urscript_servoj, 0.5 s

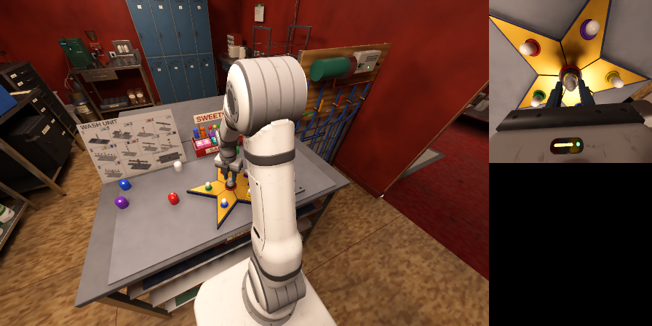R joints 7 15 122 0 43 41, 480 -49 970, 0 0 -100, -74 -67 0, 30. Torso joints 492. Base. Camera -1 113 1529, 66 -32 -68, -44 -90 0
servoj([0.1156, 0.2644, 2.1265, 0.0010, 0.7466, 0.7195])
rq_move(184)
set_torso([0.492])
set_base([0.000, 0.000, 0.0000])

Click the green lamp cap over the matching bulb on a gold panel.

servoj([0.1763, 0.3755, 1.8640, 0.0032, 0.8968, 0.4414])
rq_move(129)
set_base([0.000, 0.000, -0.0002])
